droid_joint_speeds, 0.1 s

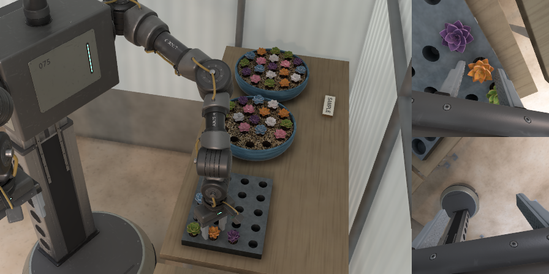R joints -28 142 36 97 -78 43 131, 482 -411 484, 0 0 -100, 0 -100 0, 110. L joints 82 3 -114 61 -65 4 134, 586 86 58, 0 0 -100, -29 -96 0, 48. Torso joints 819. Base. Camera 1128 -640 1289, -45 57 -69, 77 64 2

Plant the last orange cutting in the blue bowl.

[-0.01, 0.01, 0.00, -0.01, 0.00, 0.00, 0.00, 0.00, -0.02, 0.00, 0.01, -0.02, 0.02, -0.01, 0.00, 0.59, 0.000, 0.000, 0.000, 0.00]
